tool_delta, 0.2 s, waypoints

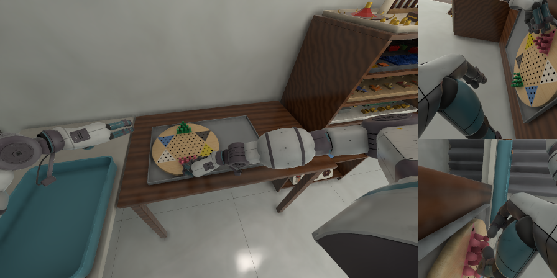R -89 625 433, -57 54 63, -76 -4 -65, 9, tips 24 37 133, 26 79 136, 8 54 93. L -373 420 422, -10 66 75, -92 22 -32, 119, tips 21 14 152, 30 -130 154, 6 -130 154. Base. Camera 686, 0 72 69, 100 0 0

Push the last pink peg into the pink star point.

R496488485507506507501t500500500i500500500m500500500 L500500499t500500500i500500500m500500500 B500500500
